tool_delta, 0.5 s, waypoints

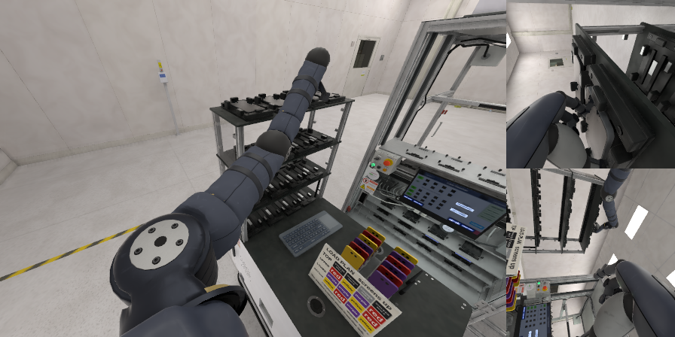R 406 475 -43, 63 26 73, -53 -54 65, 71, tips 15 -12 123, 15 106 123, 6 43 74, -10 40 66, -21 39 60. L 205 154 783, -42 62 66, -84 1 -54, 47, tips 16 -5 125, 15 -88 126, 6 -45 63, -10 -43 56, -22 -42 51. Base. Head 57 34. Camera 818, 0 57 82, 100 0 0

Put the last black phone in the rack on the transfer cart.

R500500500500500500499t500500500i500500500m500500499r500500499l499501499 L503500503500499500506t500504500i500495500m500501500r500501500l501501501 B500500500
